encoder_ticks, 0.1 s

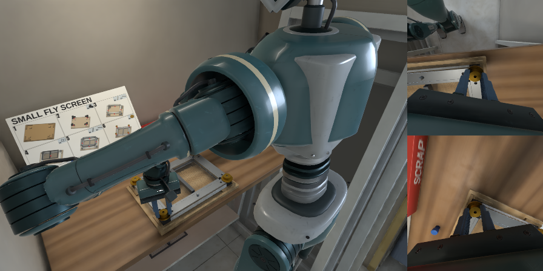R joints 74 15 -103 87 -105 73 -45, 426 -21 880, -1 -1 -100, -86 -51 1, 23. L joints 59 69 -101 132 -127 69 45, 264 256 879, 0 0 -100, 43 90 0, 25. Torso joints 498. Base. Camera -208 524 1479, 61 -58 -54, -71 -71 -4
2887,2220,875,3040,849,2877,1542,23,2724,2835,895,3548,608,2837,2561,25,498,0,0,2048

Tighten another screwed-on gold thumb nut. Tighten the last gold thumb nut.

2865,2225,902,3037,831,2893,1885,16,2758,2830,855,3547,609,2827,2212,17,499,0,0,2048
